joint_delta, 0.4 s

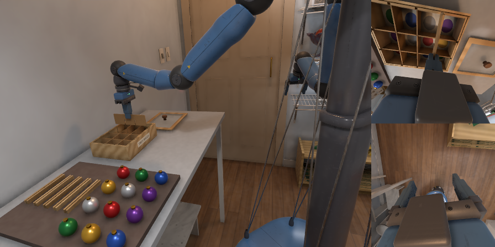R joints 33 -4 117 0 -93 0, 413 -432 80, 29 -19 -94, -54 -84 0, 94. L joints 35 42 62 0 -104 5, 558 553 134, -1 0 -100, 65 -76 0, 2. Torso joints 781. Base. Camera -489 751 477, 84 -40 -37, -46 -88 -9

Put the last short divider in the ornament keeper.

R500500499500500500500 L491505479503517533498 B500500500
